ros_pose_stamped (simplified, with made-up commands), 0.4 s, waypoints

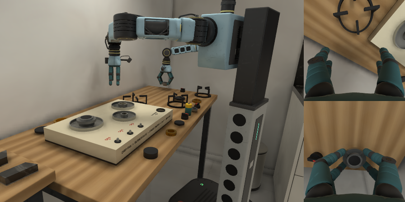R 563 -212 59, 1 0 -100, 93 36 0, 37, tips 19 -27 130, 19 27 131, -19 28 131, -19 -27 131. L 505 303 143, 0 0 -100, -75 66 0, 112, tips 18 66 132, 19 -66 131, -19 -66 132, -19 66 131. Base. Camera -399 1010 361, 64 -72 -28, -74 -67 3
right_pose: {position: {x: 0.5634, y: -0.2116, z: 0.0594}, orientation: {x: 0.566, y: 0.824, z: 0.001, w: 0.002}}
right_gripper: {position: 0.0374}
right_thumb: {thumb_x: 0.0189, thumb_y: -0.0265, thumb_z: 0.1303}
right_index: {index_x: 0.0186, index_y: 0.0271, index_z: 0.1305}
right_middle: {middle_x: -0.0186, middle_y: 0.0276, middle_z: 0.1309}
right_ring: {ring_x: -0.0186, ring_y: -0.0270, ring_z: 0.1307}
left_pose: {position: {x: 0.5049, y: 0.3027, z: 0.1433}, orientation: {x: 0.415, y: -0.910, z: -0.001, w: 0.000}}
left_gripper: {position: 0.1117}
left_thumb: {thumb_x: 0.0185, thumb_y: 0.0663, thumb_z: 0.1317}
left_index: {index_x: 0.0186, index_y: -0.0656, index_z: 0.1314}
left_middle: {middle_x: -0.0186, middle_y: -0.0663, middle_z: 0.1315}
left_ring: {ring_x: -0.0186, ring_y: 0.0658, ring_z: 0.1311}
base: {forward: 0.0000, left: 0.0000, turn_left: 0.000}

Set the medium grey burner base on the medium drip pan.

right_pose: {position: {x: 0.5040, y: -0.0668, z: 0.1092}, orientation: {x: 0.543, y: 0.839, z: 0.001, w: 0.000}}
right_gripper: {position: 0.0230}
right_thumb: {thumb_x: 0.0184, thumb_y: -0.0093, thumb_z: 0.1251}
right_index: {index_x: 0.0186, index_y: 0.0005, index_z: 0.1211}
right_middle: {middle_x: -0.0186, middle_y: -0.0009, middle_z: 0.1205}
right_ring: {ring_x: -0.0186, ring_y: -0.0003, ring_z: 0.1212}
left_pose: {position: {x: 0.5050, y: 0.3034, z: 0.1431}, orientation: {x: 0.415, y: -0.910, z: -0.001, w: 0.000}}
left_thumb: {thumb_x: 0.0184, thumb_y: 0.0663, thumb_z: 0.1317}
left_index: {index_x: 0.0186, index_y: -0.0656, index_z: 0.1318}
left_middle: {middle_x: -0.0186, middle_y: -0.0662, middle_z: 0.1316}
left_ring: {ring_x: -0.0186, ring_y: 0.0654, ring_z: 0.1315}
